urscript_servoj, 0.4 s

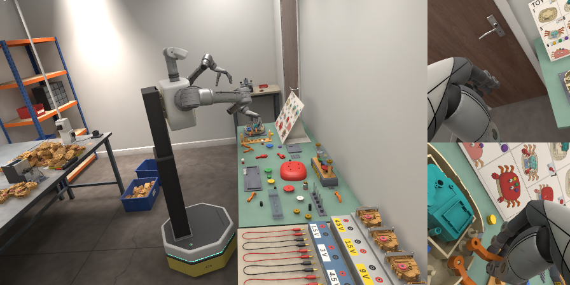R joints 83 -1 -101 73 59 -100 107, 600 102 64, -13 -43 -89, 95 -32 1, 6, tips 16 37 134, 26 60 136, 7 59 136, -11 46 60. L joints 15 74 18 133 73 -97 40, 499 454 377, 0 0 -100, -100 0 0, 104, tips 9 10 133, 25 -112 135, 7 -113 135, -11 -113 131. Torso joints 765. Base. Camera -144 -1706 807, 20 90 -38, 95 -27 -15
servoj([1.4545, -0.0230, -1.7568, 1.2790, 1.0278, -1.7439, 1.8693]) # right
rq_move(240) # right
set_thumb([0.016, 0.037, 0.134]) # right
set_index([0.026, 0.060, 0.136]) # right
set_middle([0.007, 0.059, 0.136]) # right
set_ring([-0.011, 0.046, 0.060]) # right
servoj([0.2564, 1.2912, 0.3118, 2.3208, 1.2814, -1.6938, 0.7002]) # left
rq_move(0) # left
set_thumb([0.009, 0.010, 0.133]) # left
set_index([0.025, -0.112, 0.135]) # left
set_middle([0.007, -0.113, 0.135]) # left
set_ring([-0.011, -0.113, 0.131]) # left
set_torso([0.765])
set_base([0.000, 0.000, 0.0000])

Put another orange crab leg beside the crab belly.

servoj([1.4463, -0.0229, -1.7597, 1.2674, 1.0306, -1.7312, 1.8746]) # right
rq_move(255) # right
set_thumb([0.013, 0.049, 0.131]) # right
set_index([0.025, 0.054, 0.133]) # right
set_middle([0.006, 0.054, 0.133]) # right
servoj([0.2580, 1.2924, 0.3122, 2.3204, 1.2832, -1.6946, 0.7007]) # left
set_base([0.000, 0.000, 0.0004])
